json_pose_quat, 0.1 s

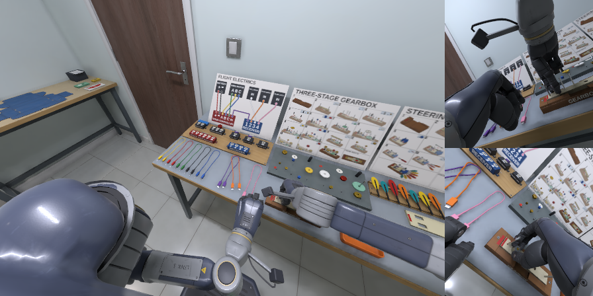R 439 -61 43, 2 0 -100, 99 15 2, 7, tips 14 35 124, 24 56 125, 6 58 125, -10 43 56, -22 42 51. L 373 18 70, 76 -7 -65, -65 -10 -75, 0, tips 21 -44 80, 18 -48 125, 6 -43 74, -10 -40 66, -22 -38 60. Base. Camera 106 35 574, 64 31 -70, 43 -90 0
{"right": {"position": [0.439, -0.061, 0.043], "rotation": [0.008, 0.652, 0.758, 0.005], "gripper": 0.007, "thumb": [0.014, 0.035, 0.124], "index": [0.024, 0.056, 0.125], "middle": [0.006, 0.058, 0.125], "ring": [-0.010, 0.043, 0.056], "little": [-0.022, 0.042, 0.051]}, "left": {"position": [0.373, 0.018, 0.070], "rotation": [0.257, -0.661, 0.621, -0.333], "gripper": 0.000, "thumb": [0.021, -0.044, 0.080], "index": [0.018, -0.048, 0.125], "middle": [0.006, -0.043, 0.074], "ring": [-0.010, -0.040, 0.066], "little": [-0.022, -0.038, 0.060]}, "base": [0.000, 0.000, 0.000]}

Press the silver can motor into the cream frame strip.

{"right": {"position": [0.439, -0.061, 0.042], "gripper": 0.009, "thumb": [0.014, 0.033, 0.124], "index": [0.024, 0.058, 0.125], "middle": [0.006, 0.060, 0.125], "little": [-0.021, 0.041, 0.051]}, "left": {"position": [0.374, 0.018, 0.069], "thumb": [0.021, -0.044, 0.081], "index": [0.017, -0.049, 0.125], "middle": [0.006, -0.043, 0.075], "ring": [-0.010, -0.041, 0.066], "little": [-0.022, -0.039, 0.061]}}
